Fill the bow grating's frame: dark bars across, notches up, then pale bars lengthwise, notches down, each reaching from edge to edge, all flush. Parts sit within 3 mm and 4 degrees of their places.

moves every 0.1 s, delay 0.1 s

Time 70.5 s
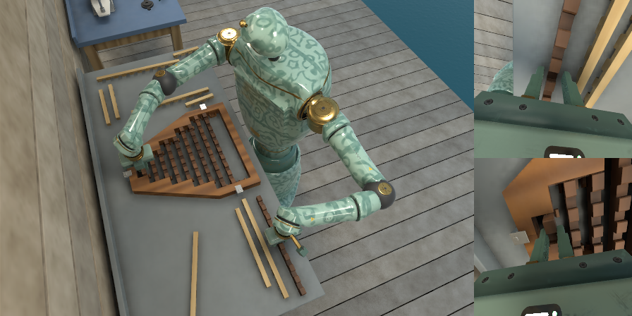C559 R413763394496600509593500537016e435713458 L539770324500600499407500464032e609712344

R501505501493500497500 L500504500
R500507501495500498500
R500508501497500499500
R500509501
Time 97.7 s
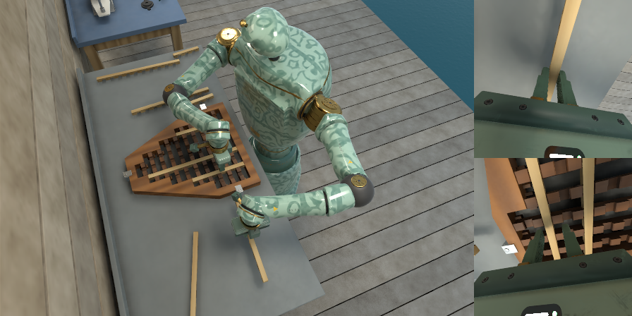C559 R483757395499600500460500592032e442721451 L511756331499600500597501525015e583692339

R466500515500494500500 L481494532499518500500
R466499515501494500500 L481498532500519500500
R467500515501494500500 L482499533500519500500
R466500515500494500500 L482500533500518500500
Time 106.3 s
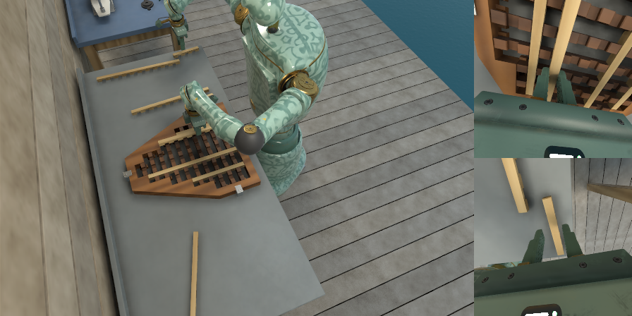C559 R435760566501600501456500590032e480708622 L463759434497600500537501407015e512694380

R500509500 L500507499
R500511500 L501505500499500501500
R500511500 L501504500
R500510500 L502502501
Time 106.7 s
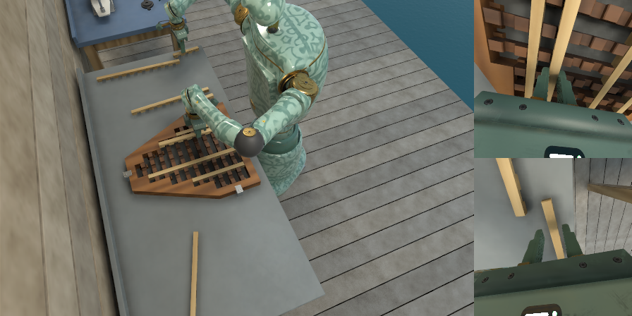C559 R434765566501600501456500590032e480709622 L463762433496600499536501407015e512696379

R501510500 L503501501
R501509500 L503502501501500499500
R501507500 L501503500501500498500
R501504500 L501503500501500498500
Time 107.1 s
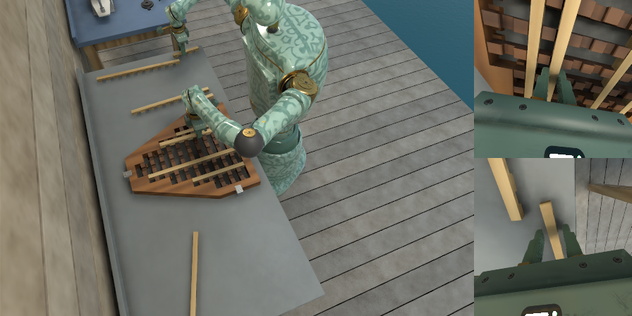C559 R434769566501600501457500590032e480710622 L464763434498600500536501407015e512697379

L501503500
L501505500
L500507500
L500508500
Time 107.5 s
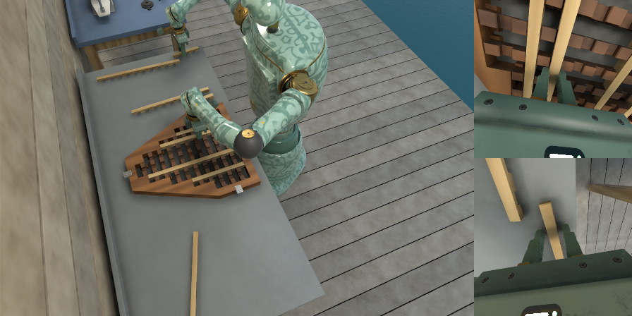C559 R435770566501600501456500590032e480710622 L464766434499600501536501407015e511698379

L500507500
hold
hold
hold
R500500499500500500468 L500504500500500500515
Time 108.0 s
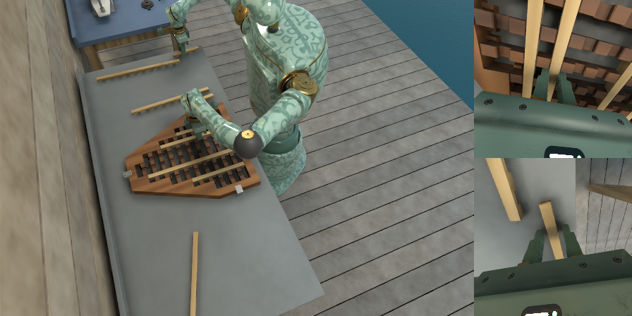C559 R435769566501600501456500590032e480710622 L464767434499600501536501407015e511699379

hold
hold
R500499501
R501492501 L501491500
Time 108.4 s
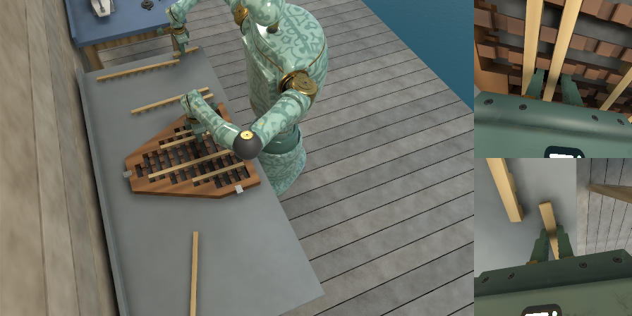C559 R434770566501600501456500590015e480710622 L464768434499600501536501407030e511700379

R501479500 L500479500
R502471496 L502471498
R504470488 L505470494
R508476476 L508472489
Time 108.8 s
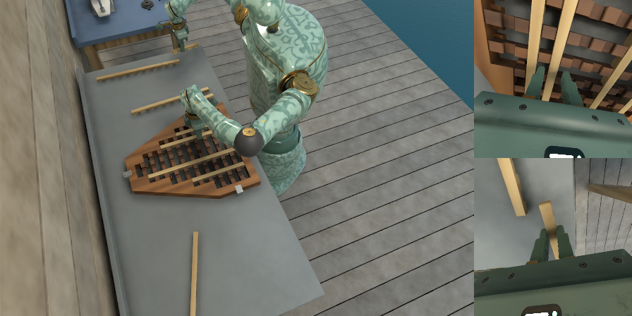C559 R435760564500600501457500590015e478710621 L464758433499600501536501407030e514693379

R511484463501501499500 L512475482
R513491454 L515482478
R514496452500501500500 L515492477
R515499452 L515498477
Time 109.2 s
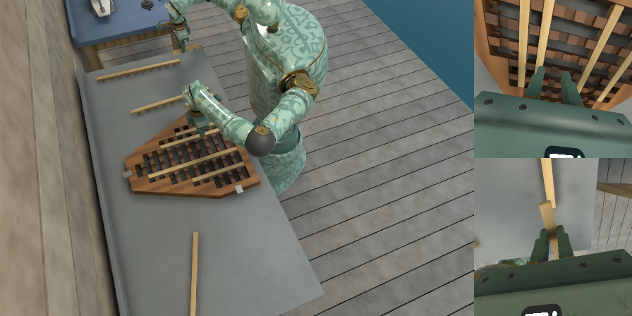C559 R440754547501600501457499590015e464720609 L469749425498600501536501407030e523689373

R515499453500501499500e467502463 L516499478
R514499453500502499500e469496461 L516500478
R514499452 L515500478
R514500453500501499500 L515500478
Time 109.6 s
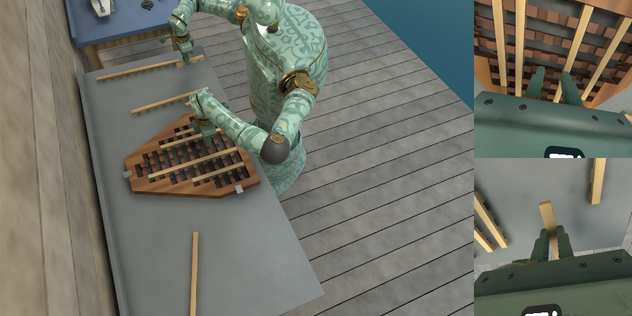C559 R446754526501600502459499591015e449720591 L476749415499600501536501407030e534691368

R514500453 L515500478
R515499452499501499500 L515500477
R515499453 L516500478500500499500
R514500453499501500500 L516499478
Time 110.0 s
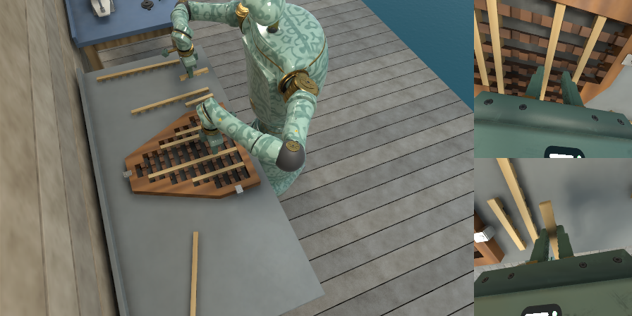C559 R452754504502600502460499592015e441718570 L482749405499600501536501407030e545694364

R514500452499502500500e493501449 L515499478
R514499452499502499500e497502449 L515500478
R514499452e500501450 L515500478
R514500452e504500451 L515500478
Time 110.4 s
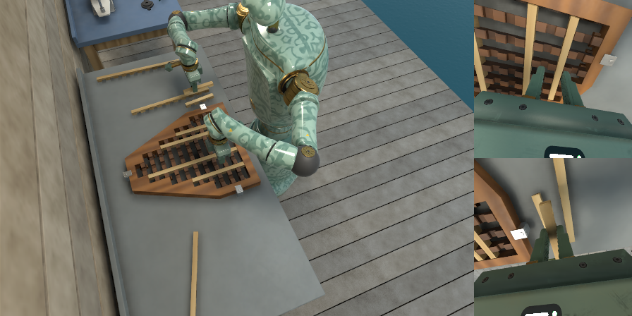C559 R458754483503600503462499592015e439717547 L489749395499600501536501407030e556697362

R513501452499501500500e508501452 L515500478
R513503455499501499500e511503456 L515499479
R512506460499501499500e512507462 L513499482
R509509469e511511472 L510500486
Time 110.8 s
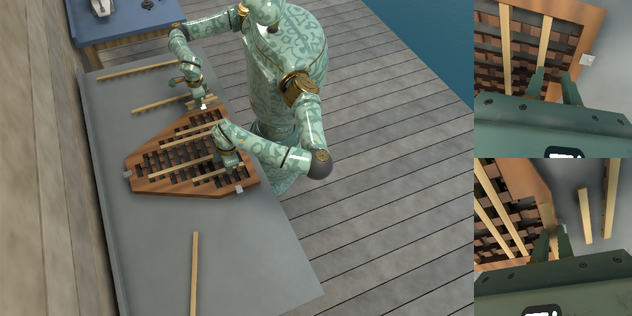C559 R463755463503600503463498593015e443718527 L495749385499600501537501407030e565700362

R505512480 L507500492
R502510490 L504499496
R501505497
hold
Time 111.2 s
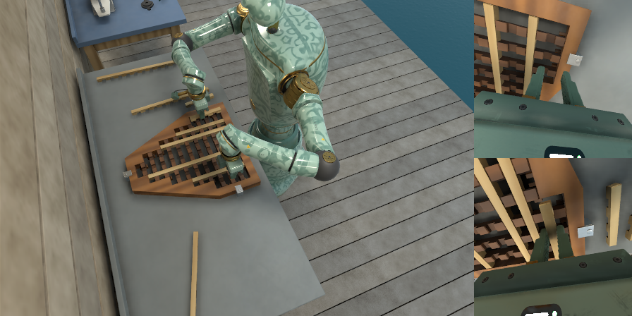C559 R465759455503600502463499593015e445722522 L498749381500600501536501407030e568701362

R500499500500501500500
hold
hold
hold
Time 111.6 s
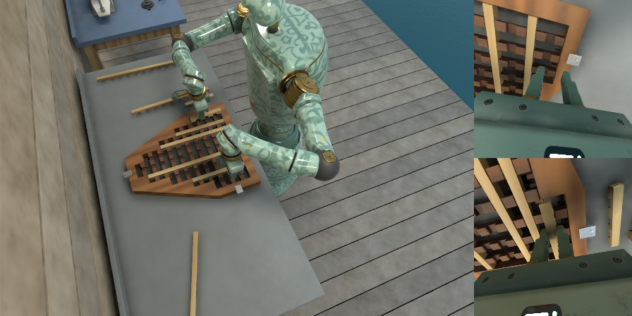C559 R465759455503600502464499593015e445722521 L498749382500600501537501407030e568701362

hold
L500499501
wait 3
R501503500500500499500
R501506501
R500506501500499499500
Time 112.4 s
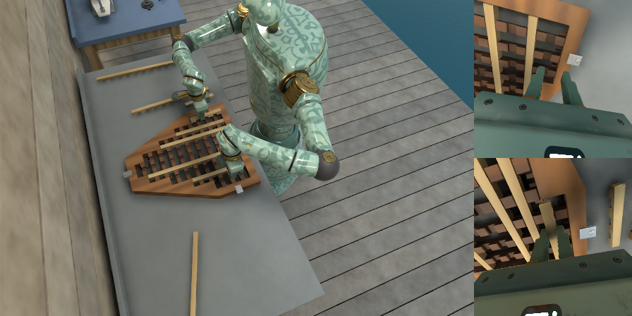C559 R466761455504600502464499593015e446723522 L498749382500600501536501407030e568701362

R500504500500499499500
R499502499500500499500
R498501499
R498502500499500503500
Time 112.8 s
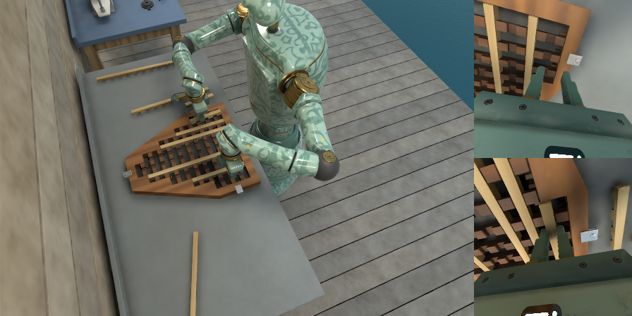C559 R465762455506600502463500593015e446724522 L498749382500600501536501407030e568701362

R499503500498500505500
R499503500498500504500
R500504501499500503500
R500506501
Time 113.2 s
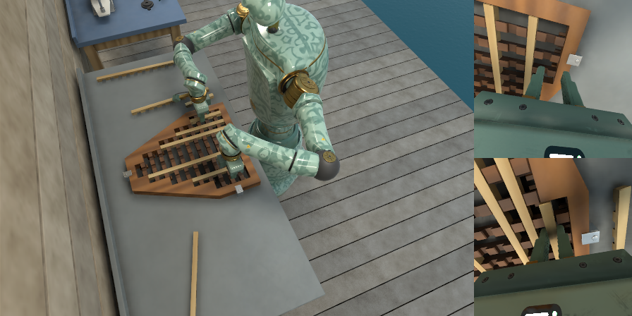C559 R465764455500600500463500593015e446725522 L498749382500600501536501407030e568701362

R500507500
R500507500
R500506501
R500504501
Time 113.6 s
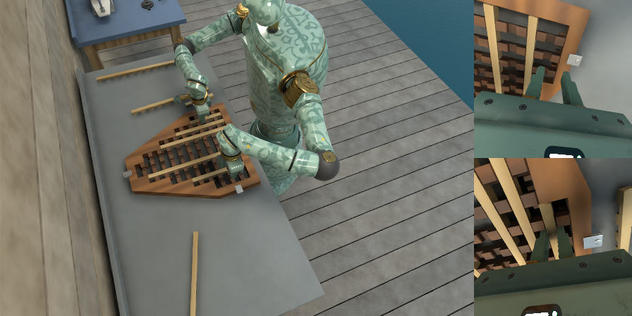C559 R465766455500600500463500593015e446728523 L498749382500600501536501407030e568701362

hold
hold
R501503501500500500515 L500500500499500500503
hold
hold
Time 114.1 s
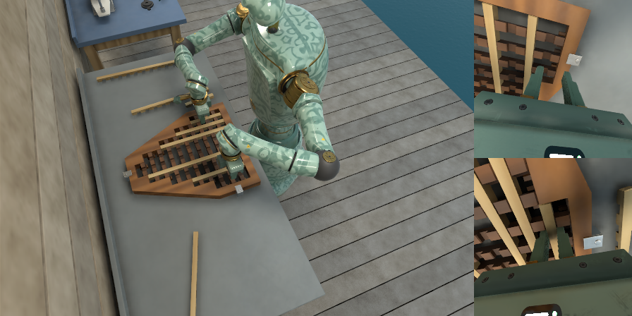C559 R465767455500600500463500593030e447728523 L498749382500600500536500407033e568701362

R500500500
R500492500 L499499505
R501479500 L496500512
R497473504e495479501 L491501523
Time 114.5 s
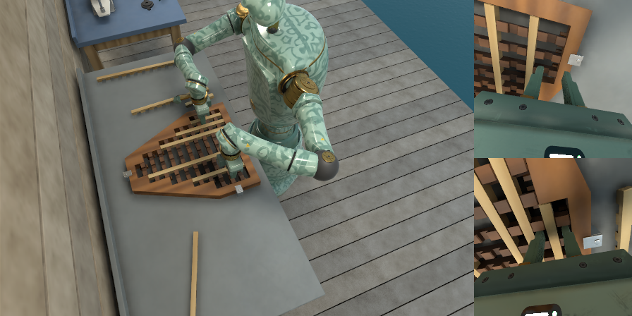C559 R465763455499600500463500593030e446724522 L497749384500600500537500407033e566700362

R491476511e493483508 L486502535500499500500
R481484521e490489520 L483503543
R469493531e488497533 L482503545500498500500
R463498537501501500500e490503540 L482502545
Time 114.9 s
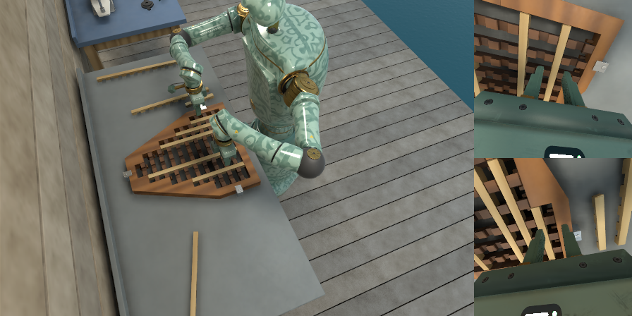C559 R457756463500600500464500593030e442720531 L490751401500600499538499408033e551696363

R462500539 L482502546501499500500
R463500539 L483503545501499500500
R463500539500501500500 L482503545500498501500
R462500539 L482503545
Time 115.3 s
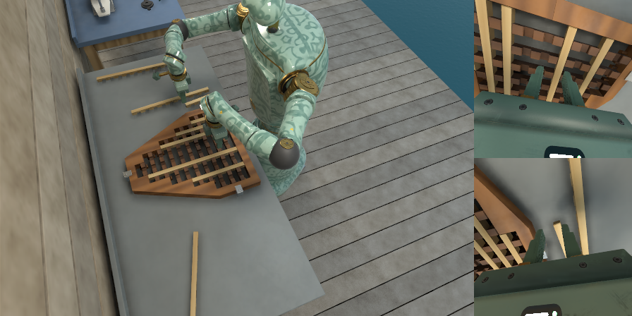C559 R440756481500600500465500594030e439722550 L482752421500600499540499408033e532691369

R462500539 L482502545501499501500
R462499538 L482502545501498500500
R463499538500501500500 L482503545
R462499538 L482503544500499501500
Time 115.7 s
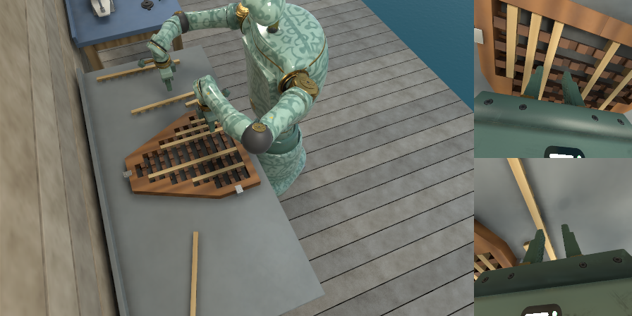C559 R423756498500600500466500594030e440723565 L474754441501600499542499409033e513687381

R462500538 L482502544501499501500e466500532
R463500538501501501500 L483502545501498501500e467503535
R463499538 L483503545
R462499538 L482503545501499501500
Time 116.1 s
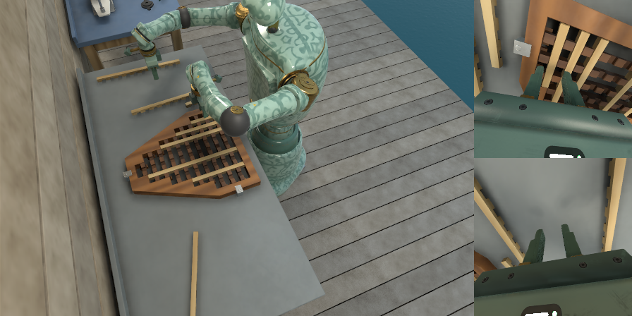C559 R406756515500600501467500594030e442724573 L467755461500600500544500410033e498687397

R462499538e502496510 L482503545501499500500
R464499536500501501500e501493507 L483504542500499500500
R468499532 L485507537500498501500
R476499524 L488510529
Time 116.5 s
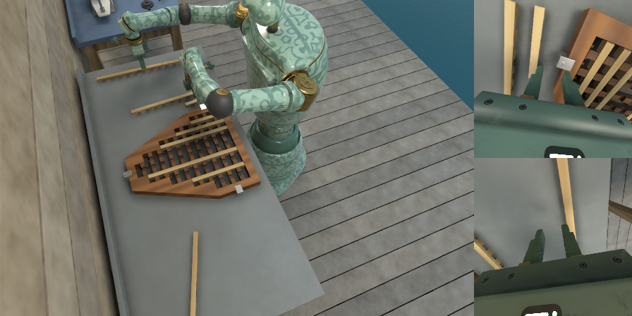C559 R390756532501600500467500595030e443722576 L460758479500600499546499411033e489688415

R484499515 L492511519
R491499507 L495508510
hold
hold
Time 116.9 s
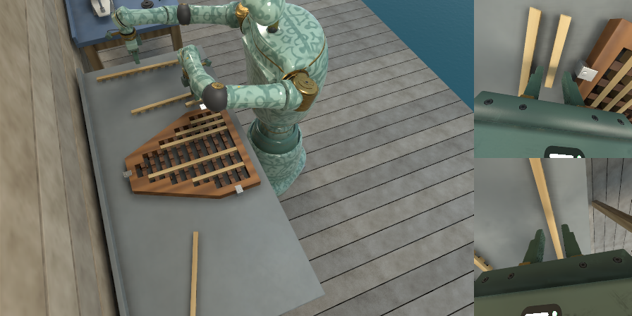C559 R386756536500600501467500595030e443722575 L457761485500600500546500411033e486691420

hold
hold
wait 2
L501500499
hold
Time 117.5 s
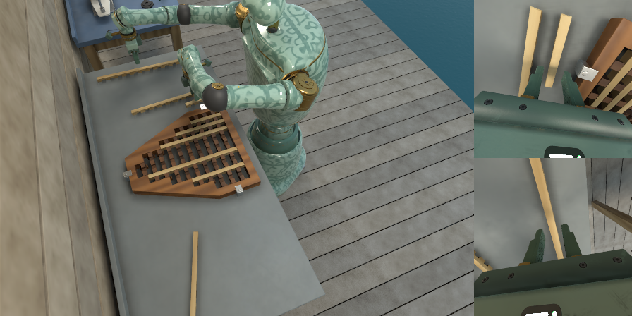C559 R386756536500600501467499595030e443722575 L457761484499600500546500411033e486691420

hold
hold
L500509500
L499518499
L499520499
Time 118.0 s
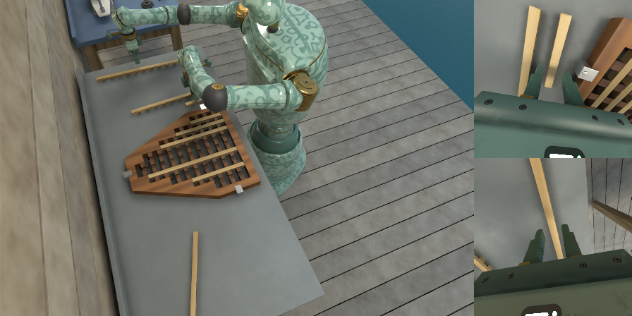C559 R386756536500600501467499595030e443722575 L457764484499600500546500411033e486694420

L500516500
L501508501
L501502500
hold
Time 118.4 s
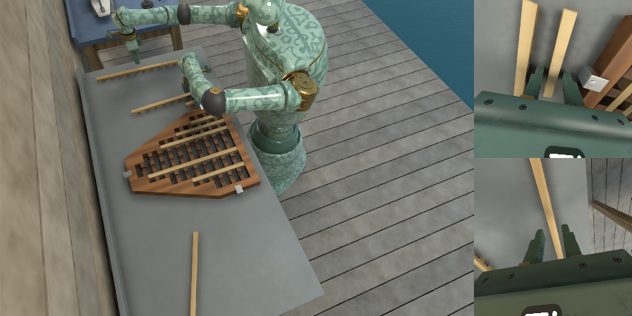C559 R386756536500600501467499595030e443722575 L457770484499600500546500411033e485697420

hold
R500500501500500500503 L501499500500500500467
hold
R501499500
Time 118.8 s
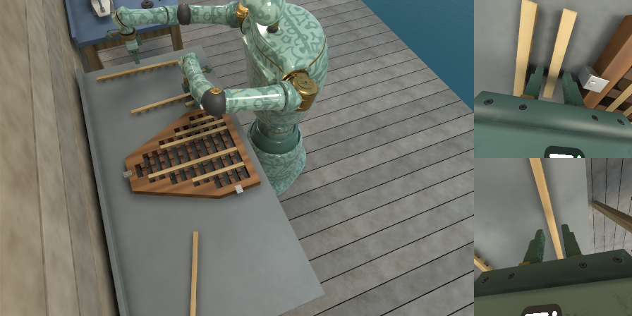C559 R386756536500600501467499595033e443722575 L457770484499600500546500411015e485696420

hold
L500497500
L500486501
L501474499
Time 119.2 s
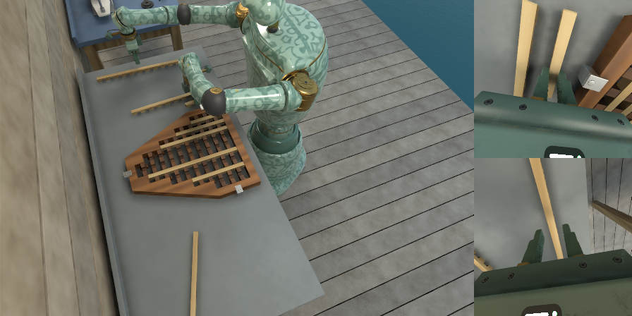C559 R386756536500600501467499595033e443722575 L457768484499600500546500411015e486695420

R500499500 L504470492
R500500499 L508472482500501500500
L512479469e514489469
L516487457500501500500
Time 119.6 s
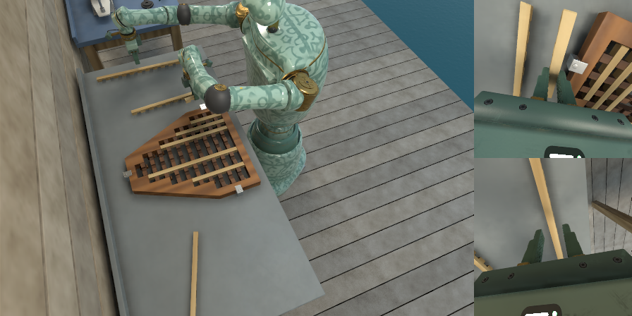C559 R386756536500600501467499595033e443722575 L460756476499600500545501411015e490687411

R500499499 L518494452500501500500
L518498451499502500500
L518500451
R500500500 L518500451499501500500
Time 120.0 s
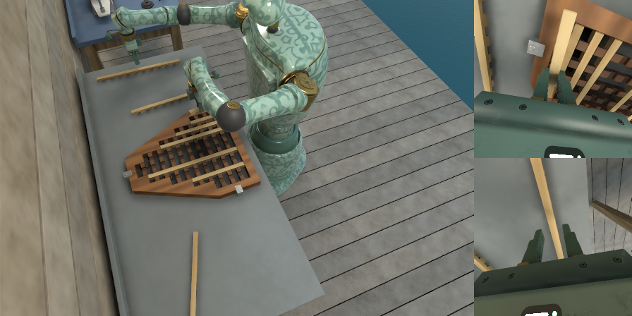C559 R385756536500600501467499595033e443722575 L467754455498600500543501410015e502687392

R500500499 L518500451499501500500
L519501451499502500500
R500499499 L519501452499502500500e540511467
L518500451
